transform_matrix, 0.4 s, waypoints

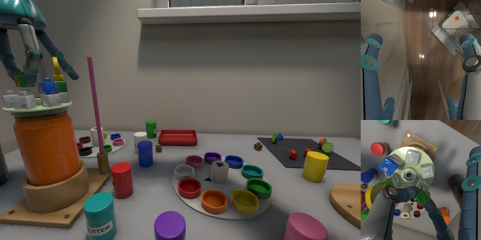R 519 -58 226, -2 -1 -100, 91 42 -2, 12, tips 0 -12 122, 84 0 118, 0 13 122, -83 0 119. L 389 266 340, 0 0 -100, 0 -100 0, 126, tips 0 73 123, 73 0 123, 0 -73 123, -73 0 123. Base. Head -42 16. Camera 147 -62 233, 71 -64 -28, -67 -74 0
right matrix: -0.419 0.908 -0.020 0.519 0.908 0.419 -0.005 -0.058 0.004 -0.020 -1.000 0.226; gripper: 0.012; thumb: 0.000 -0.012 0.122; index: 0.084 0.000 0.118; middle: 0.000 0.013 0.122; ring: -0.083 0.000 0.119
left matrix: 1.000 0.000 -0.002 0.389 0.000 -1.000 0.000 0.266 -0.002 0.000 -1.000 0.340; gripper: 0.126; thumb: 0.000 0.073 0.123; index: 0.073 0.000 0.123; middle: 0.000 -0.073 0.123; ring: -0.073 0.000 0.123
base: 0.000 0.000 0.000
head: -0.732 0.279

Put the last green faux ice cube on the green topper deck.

right matrix: -0.414 0.910 -0.023 0.519 0.910 0.414 -0.009 -0.058 0.001 -0.025 -1.000 0.215; gripper: 0.000; thumb: 0.000 0.007 0.109; middle: 0.000 -0.014 0.103; ring: -0.085 0.000 0.118
base: 0.000 0.000 -0.001
